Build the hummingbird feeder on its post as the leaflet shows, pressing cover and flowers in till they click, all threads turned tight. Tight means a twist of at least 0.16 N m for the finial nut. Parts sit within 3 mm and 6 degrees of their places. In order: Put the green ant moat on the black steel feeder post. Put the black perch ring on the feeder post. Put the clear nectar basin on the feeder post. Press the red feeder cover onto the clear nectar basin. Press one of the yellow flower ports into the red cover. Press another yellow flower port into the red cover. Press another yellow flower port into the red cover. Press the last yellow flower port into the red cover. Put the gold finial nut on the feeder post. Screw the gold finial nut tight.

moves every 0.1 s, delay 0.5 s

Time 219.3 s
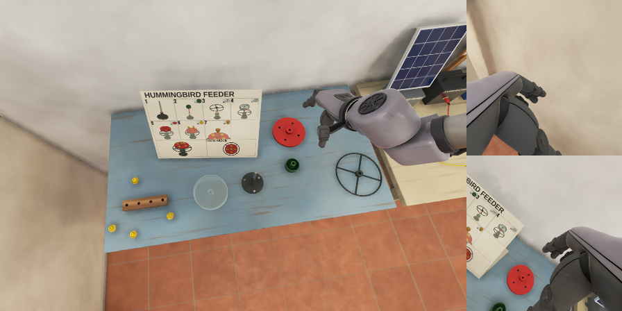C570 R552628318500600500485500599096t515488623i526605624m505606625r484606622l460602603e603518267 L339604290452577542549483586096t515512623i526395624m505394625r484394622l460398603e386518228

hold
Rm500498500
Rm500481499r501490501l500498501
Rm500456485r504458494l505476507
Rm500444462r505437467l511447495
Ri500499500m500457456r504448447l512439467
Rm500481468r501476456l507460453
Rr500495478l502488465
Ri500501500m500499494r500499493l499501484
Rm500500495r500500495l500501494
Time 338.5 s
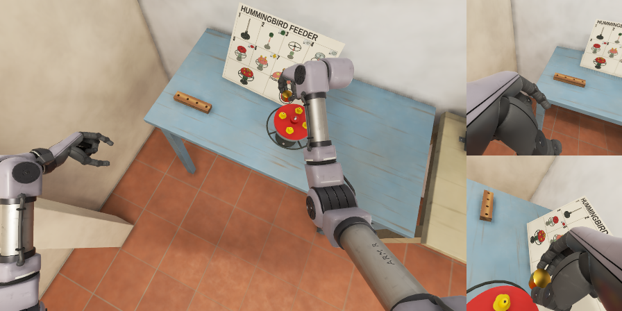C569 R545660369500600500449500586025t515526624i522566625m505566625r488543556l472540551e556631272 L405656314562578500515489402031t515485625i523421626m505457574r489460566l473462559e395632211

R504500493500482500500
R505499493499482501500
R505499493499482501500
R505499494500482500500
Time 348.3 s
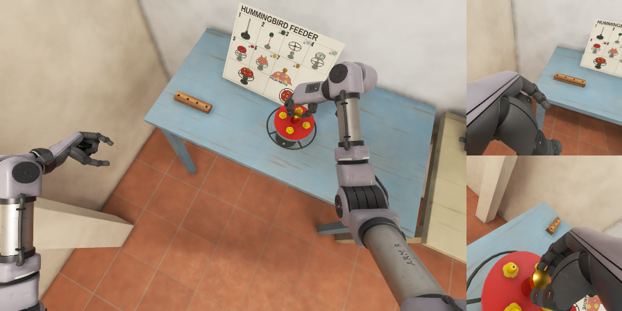C569 R554667354500600500411500546025t514525624i522565626m505565625r489540561l473538556e572634267 L405656314562578500515489402031t515485625i523421626m505457574r489460566l473462559e395632211

R500501500500550500500t503516496r500501499l500501498
R500501499500550499500
R500501499500550499500
R500501500499550499500
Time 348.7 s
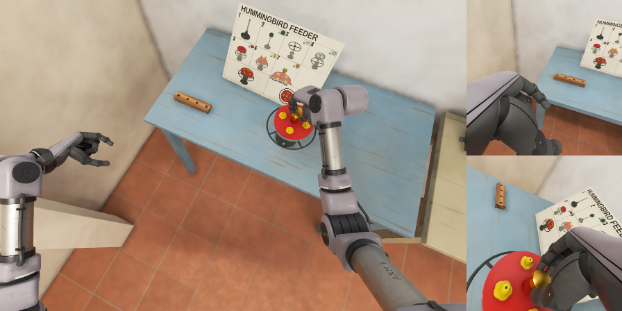C569 R554667355500600500459500591025t514525624i522564626m505564625r488541558l473538553e566641258 L405656314562578500515489402031t515485625i523421626m505457574r489460566l473462559e395632211

R500501500499551499500
R499501500500551499500
R499501500500550499500
R499501500499550500500
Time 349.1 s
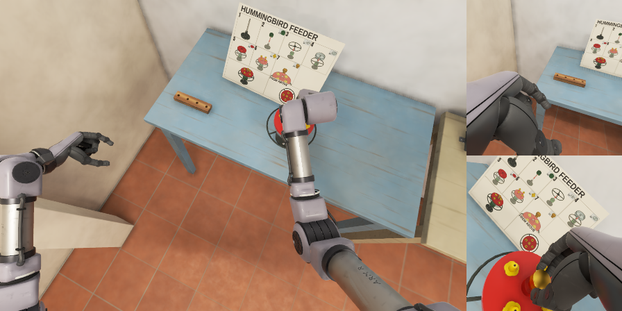C569 R555667355499600500541500591025t515525624i522565626m505564625r488542556l472539551e545642254 L405656314562578500515489402031t515485625i523421626m505457574r489460566l473462559e395632211

R499501500499550500500
R499501500499550500500
R499501500499550500500
R499500500500538500500
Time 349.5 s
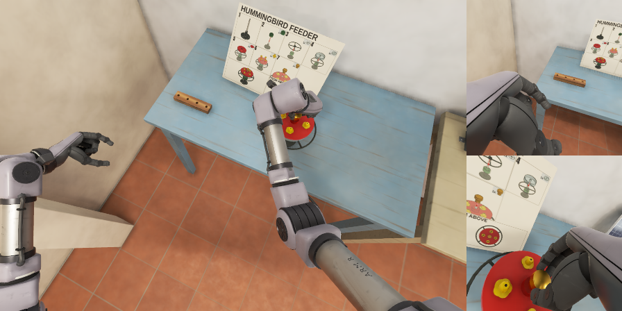C569 R555668355500600501589500547025t514524624i522564626m505564625r488542556l472539551e538636261 L405656314562578500515489402031t515485625i523421626m505457574r489460566l473462559e395632211

R499500500500518500500
hold
hold
Rt504515497m500493498r500501499l500501500
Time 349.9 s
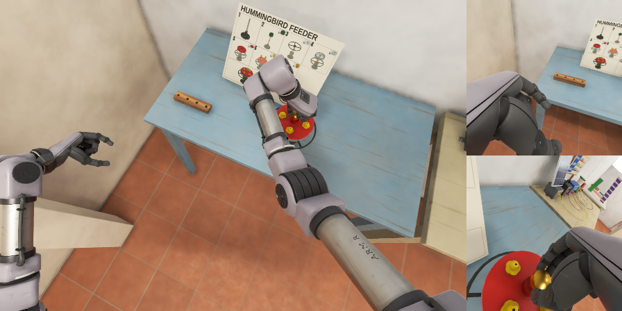C569 R555668355500600500597500474025t513525624i522564626m505565625r488542556l472539551e537621278 L405656314562578500515489402031t515485625i523421626m505457574r489460566l473462559e395632211

Rt502507499i500495499m500497499r500501500
R499501501500495501500t499500500i500501500m500499500r500499500l500499500
R498501501500478501500t500499500m500501500r500499501l500499500
R498501501500460500500i500501500
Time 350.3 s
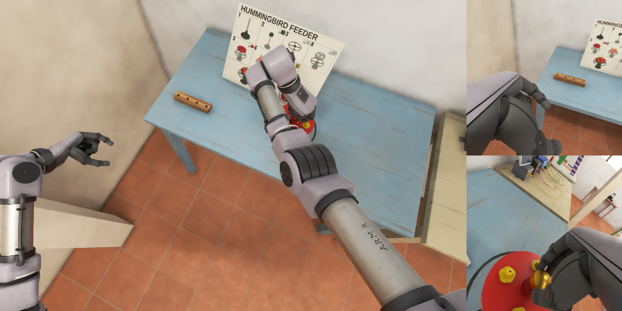C569 R555667355501600500587500451025t514525624i522564626m505565625r488542556l472539551e537610287 L405656314562578500515489402031t515485625i523421626m505457574r489460566l473462559e395632211

R498501499500450500500t500499500m500500499
R499500499500445500500t500498500i500501500m500500499
R499500500500444499500t500495500i501505500m500505500r500500501l500500501
R499500499501445499500t501495500i501509499m500507500r500499505l500499504
R499500499501445500500t501497500i501506499m500505500r500499505l500499505
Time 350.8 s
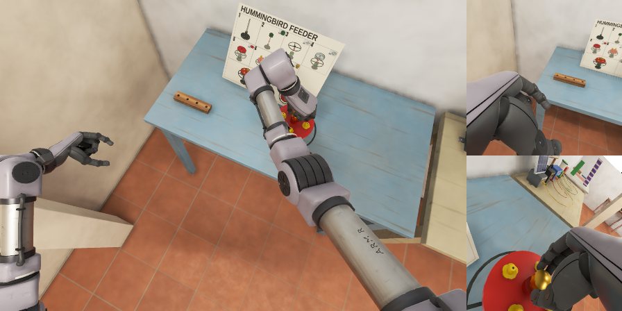C569 R555668355500600500598500480028t514523624i522566626m505567626r488542556l472539551e537620279 L405656314562578500515489402031t515485625i523421626m505457574r489460566l473462559e395632211

R500500499501444500500t501500500r500499506l500499505
R500500500501445500500t501502500r500499505l500499504
R500500500501444500500i500499500l500500503
R500499500500444500500t500501500l500500502
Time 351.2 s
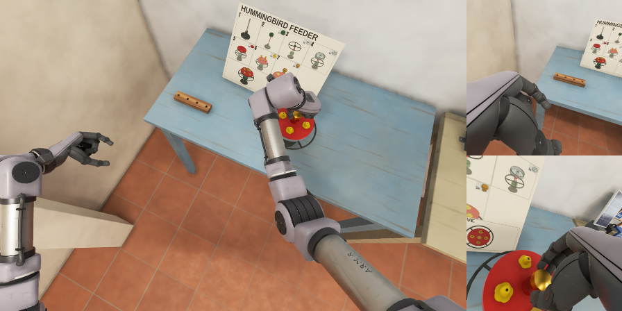C569 R554668355500600499587501549034t514521624i522569626m505570625r488542557l473539552e537633265 L405656314562578500514489402031t515485625i523421626m505457574r489460566l473462559e395632211

R500499499500444501500r500500501
R500499499500445501500l500500501
R500499499500444501500
R500499500500445502500
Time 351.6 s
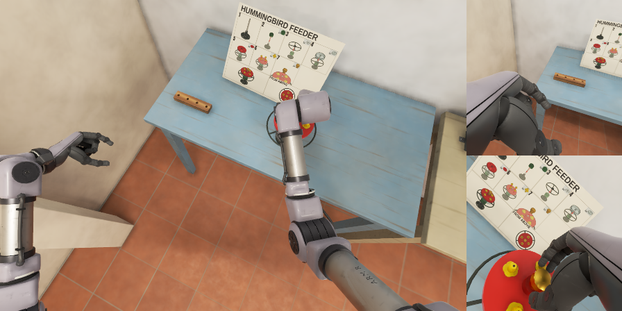C569 R554668355500600499523501597039t515520624i523574625m505573625r489540564l473537558e546642254 L405656314562578500515489402031t515485625i523421626m505457574r489460566l473462559e395632211

R500499500500444502500
R501499501500445501500
R500499501500446501500
R499498500500464501500
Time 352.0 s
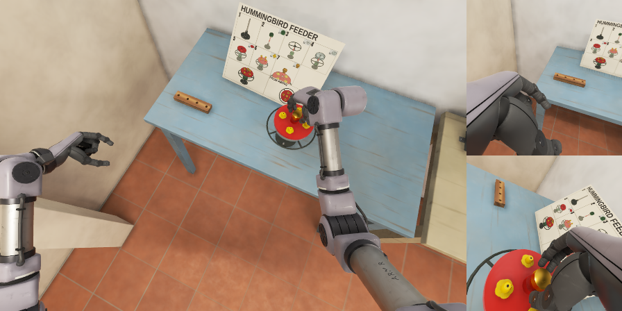C569 R554668354502600499436501577038t515520624i523573625m505573625r489540566l473538559e568639260 L405656314562578500515489402031t515485625i523421626m505457574r489460566l473462559e395632211

R499498499500484501500
hold
hold
hold
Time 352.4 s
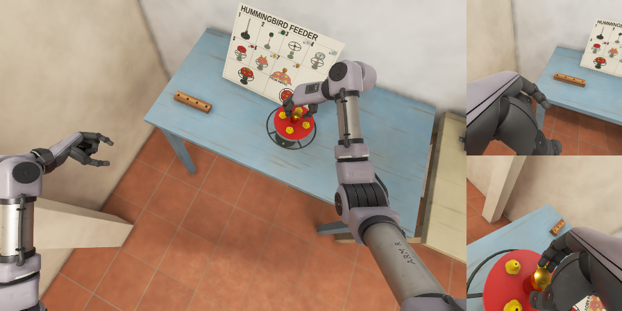C569 R555668354501600500401501515038t515520624i523573625m505573625r489540566l473538560e572629273 L405656314562578500515489402031t515485625i523421626m505457574r489460566l473462559e395632211

hold
Rt500502500i500498500m500497500
Rt500505500i500496500m500495500
Ri500496500
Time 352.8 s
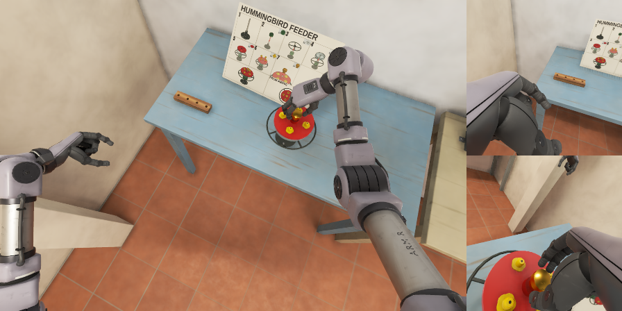C569 R555668354500600500400500491038t515520624i523573625m505573625r489540566l473538560e569622280 L405656314562578500515489402031t515485625i523421626m505457574r489460566l473462559e395632211

Rt500504500i500496500m500495500
Rt500499500i500496500m500495500
Ri500496500m500495500
Ri500495500m500500499
Ri500495500m500501500
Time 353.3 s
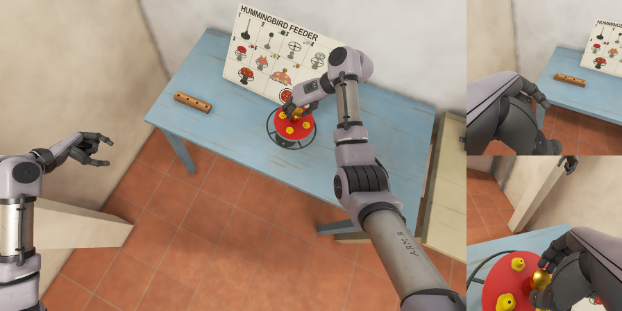C569 R555668354500600500400500492031t515524624i523570625m505569625r489540566l473538560e569622280 L405656314562578500515489402031t515485625i523421626m505457574r489460566l473462559e395632211

Rt501505499i500498499m500497499
Rt501511498i500496499m500494499r500500497l500500498
R501500500500508500500t501509499i500497499m500495499
R501501500499527500500t501509499i500496499m500495499r500500497l500500497
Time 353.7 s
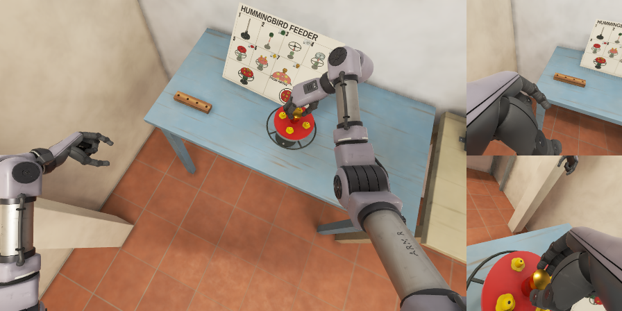C569 R554668354500600500400500492029t515522624i522565626m505566625r489540566l473538560e569622280 L405656314562578500515489402031t515485625i523421626m505457574r489460566l473462559e395632211

R500501500500543500500t501510498i500494498m500494498r500500497
R500501500500548500500t501512497i499493498m500493497l500500498
R500501500500549500500t501513497i499492498m500492497r500500497l500500498
R500501500500551500500t502515496r500501497l500500498
R500501500501550500500t502516496i499491498m500492497l500500498
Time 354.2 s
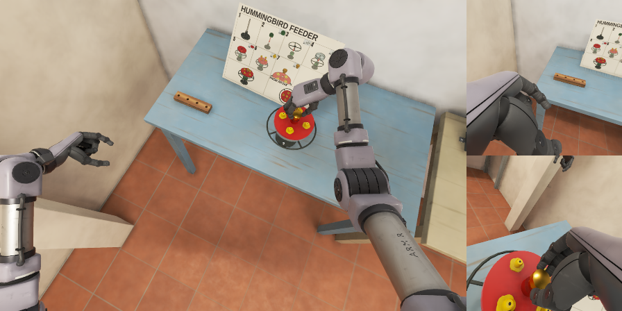C569 R555668354500600500401500510026t515525624i522566626m505565625r489540563l473538557e571626276 L405656314562578500515489402031t515485625i523421626m505457574r489460566l473462559e395632211

R500501500501550500500r500501497l500501498
R500501500500550500500r500501498l500501498
R500501500500550499500
R500501500500551499500
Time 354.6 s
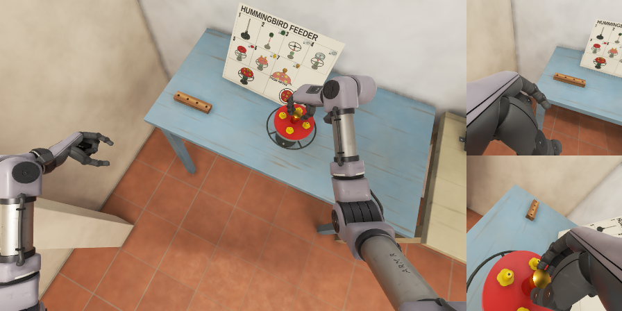C569 R554668354500600499427501568025t515525624i522566625m505565625r489540560l473538555e571636264 L405656314562578500515489402031t515485625i523421626m505457574r489460566l473462559e395632211

R499501500500550499500r500501499l500501499
R499501500499549499500
R500501501499549499500
R500501501499550499500
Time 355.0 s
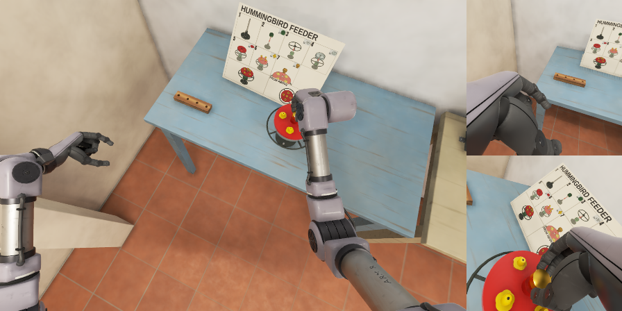C569 R555668355499600500502500600025t515525624i522565626m505565625r488542557l473539553e554643253 L405656314562578500515489402031t515485625i523421626m505457574r489460566l473462559e395632211

R499501500499550499500
R499501500500550499500
R499501500500551500500
R500501500499549500500
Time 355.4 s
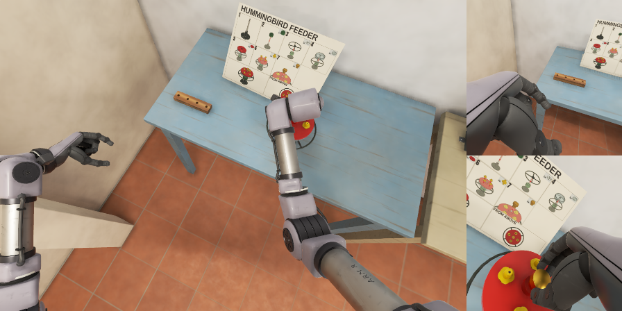C569 R555668355499600500570501571025t514525624i522565625m505564625r488543556l472540552e540639258 L405656314562578500515489402031t515485625i523421626m505457574r489460566l473462559e395632211

R500501501499547500500
R499500501499543500500
R500500500499525500500
R500500500499508501500t506515496i499492497m500491496l500501499
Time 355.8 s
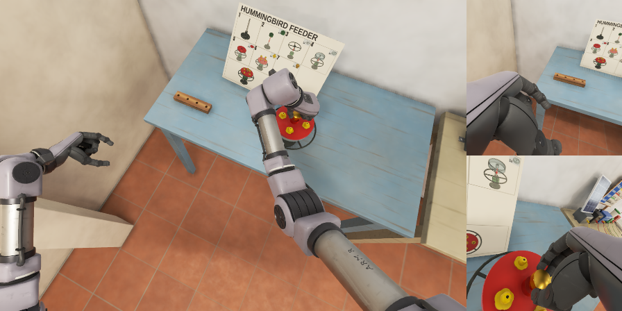C569 R555668355500600501600500504025t513525624i522565625m505565625r488543556l472540552e536627272 L405656314562578500515489402031t515485625i523421626m505457574r489460566l473462559e395632211

hold
hold
Rt503511497i500494498m500494498
R499500501500496500500t500503500i500498500m500498500
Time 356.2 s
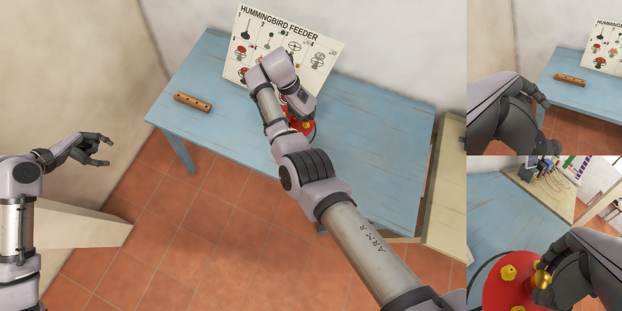C569 R555668355501600501588500452025t512525624i522565625m505565625r488543556l472540552e537612285 L405656314562578501515489402031t515485625i523421626m505457574r489460566l473462559e395632211

R499500502500479500500t499500500i500500501m500501500
R499500502500461500500t499499500i500501500
R499501500500451500500t500499500m500500499
R499501499500446499500t500499500i500501500m500500499
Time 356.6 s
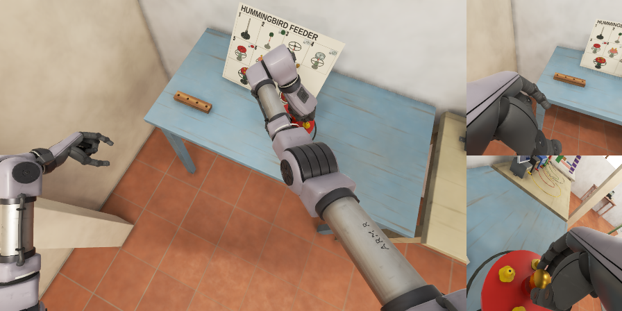C569 R555668354500600500586500449025t515525624i522565625m505565625r488543556l472541551e538609287 L405656314562578500515489402031t515485625i523421626m505457574r489460566l473462559e395632211

R499500499500444499500t500497500i500503500m500503500
R499500499500444499500t500495500i501506500m500507500r500499503l500498503
R499500499501444499500t501496500r500498506l501497505
R500500499501444500500t501499500m500503500r500497507l501498506
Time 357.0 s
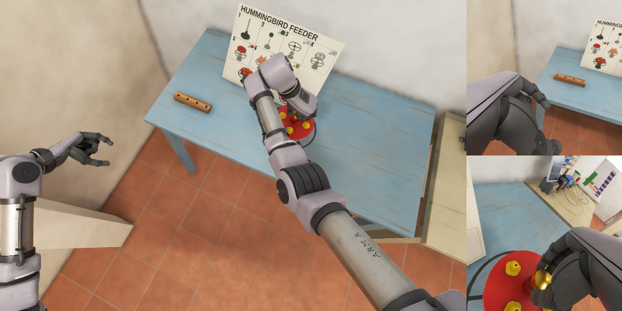C569 R555668355499600500600501496028t514523624i522566625m505567625r488543556l472541551e537624275 L405656314562578500515489402031t515485625i523421626m505457574r489460566l473462559e395632211

R500499499500444500500i500502500r500498506l500499505
R500499500500444500500r500500504l500500504
R499500500501445500500r500500503
R499500500501444501500
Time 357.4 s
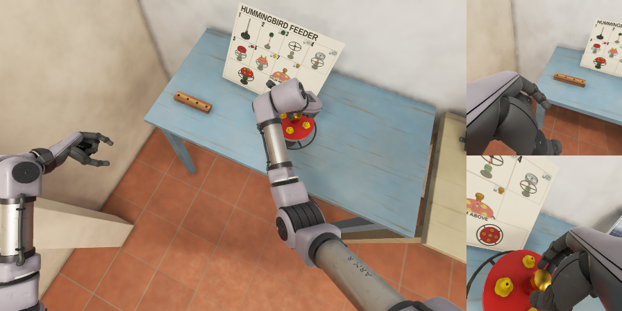C569 R555668355500600500571500571038t514519624i523572625m505573625r488542558l473539553e540638258 L405656314562578500514489402031t515485625i523421626m505457574r489460566l473462559e395632211

R500499500500444501500
R501498500500443501500
R501499500500444501500
R500500499500443501500
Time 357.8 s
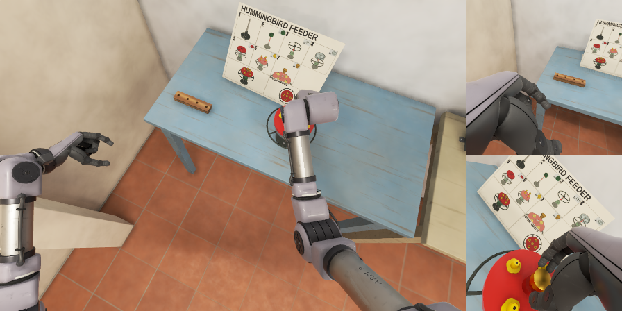C569 R554668355500600499506501600038t515520624i523573625m505573625r489540564l473538559e550643254 L405656314562578500515489402031t515485625i523421626m505457574r489460566l473462559e395632211

R500499500500444501500
R501499501500445501500
R500498500500460501500
R499498499499482501500
